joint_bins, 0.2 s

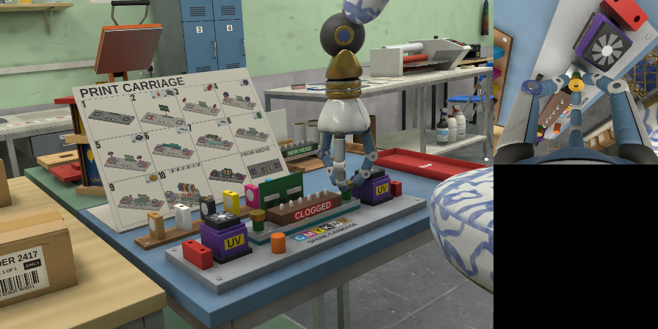R joints 27 28 48 129 -36 36 -134, 396 91 53, 1 1 -100, -100 -4 -1, 23, tips 0 -19 146, 19 9 147, -16 10 147. Torso joints 517. Base. Camera -181 703 304, 80 -55 -24, -59 -81 -8

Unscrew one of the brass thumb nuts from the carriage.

120 122 117 127 143 127 170 50 128 125 128 130 129 128 126 128 127 128 128 128 128
